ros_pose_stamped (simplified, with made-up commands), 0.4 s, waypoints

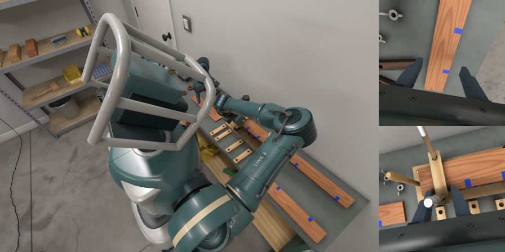R 456 95 82, 51 0 -86, 1 -100 1, 34. L 432 349 72, 0 0 -100, -100 -1 0, 70. Base. Camera 6 -294 750, 27 59 -76, 84 -53 -11
right_pose: {position: {x: 0.4556, y: 0.0954, z: 0.0824}, orientation: {x: 0.965, y: 0.006, z: 0.262, w: 0.004}}
right_gripper: {position: 0.0338}
left_pose: {position: {x: 0.4323, y: 0.3492, z: 0.0724}, orientation: {x: 0.709, y: -0.705, z: -0.001, w: 0.002}}
left_gripper: {position: 0.0701}
base: {forward: 0.0000, left: 0.0000, turn_left: 0.000}

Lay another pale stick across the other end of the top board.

right_pose: {position: {x: 0.4320, y: 0.0897, z: 0.1311}, orientation: {x: 0.966, y: 0.006, z: 0.259, w: 0.001}}
right_gripper: {position: 0.0368}
left_pose: {position: {x: 0.4322, y: 0.3493, z: 0.0727}, orientation: {x: 0.709, y: -0.705, z: -0.001, w: 0.002}}
